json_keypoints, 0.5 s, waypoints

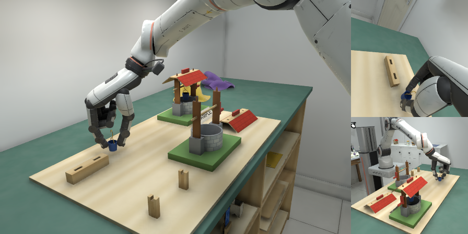R 722 -189 53, 1 0 -100, 71 71 1, 9, tips 22 44 177, 22 87 178, 9 62 100, -14 58 89, -30 56 80. Base. Camera 211 282 361, 51 -79 -34, -84 -54 -2
{"arm": {"points": [721.1, -189.5, 173.0, 711.5, -199.3, 52.9, 731.9, -178.9, 53.1], "thumb": [21.6, 44.4, 176.8], "index": [21.8, 87.2, 178.2], "middle": [9.4, 62.0, 99.9], "ring": [-14.0, 58.0, 89.0], "little": [-30.5, 56.3, 80.5]}, "base": [0.0, 0.0, 0.000]}

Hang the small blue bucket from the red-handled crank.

{"arm": {"points": [703.1, -190.8, 182.0, 695.0, -195.3, 61.9, 713.3, -187.1, 62.0], "thumb": [21.7, 47.7, 175.6], "index": [22.0, 85.3, 177.6], "middle": [9.3, 62.0, 100.0], "ring": [-14.1, 58.0, 89.5], "little": [-29.8, 56.1, 81.1]}, "base": [0.0, -0.2, 0.000]}
